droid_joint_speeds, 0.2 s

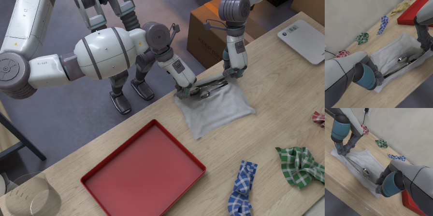R joints 98 47 -83 128 40 -81 74, 629 -71 902, 0 1 -100, 99 14 0, 0, tips 19 51 153, 30 64 155, 4 61 155. L joints 113 52 -97 120 56 -69 66, 661 132 898, -14 2 -99, -97 17 15, 0, tips 19 -51 153, 31 -58 153, 7 -64 156. Torso joints 428. Base. Camera 1067 -472 1790, -41 29 -87, 58 81 0

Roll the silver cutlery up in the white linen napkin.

[0.10, -0.13, 0.08, -0.38, 0.67, -0.07, -0.32, 1.00, 0.000, 0.000, 0.000, 0.000, 0.000, 0.000, 0.000, 0.000, 0.000, 0.02, -0.09, 0.02, -0.28, 0.38, 0.06, -0.41, 1.00, 0.000, 0.000, 0.000, 0.000, 0.000, 0.000, 0.000, 0.000, 0.000, 0.000, 0.000, 0.000, 0.00]
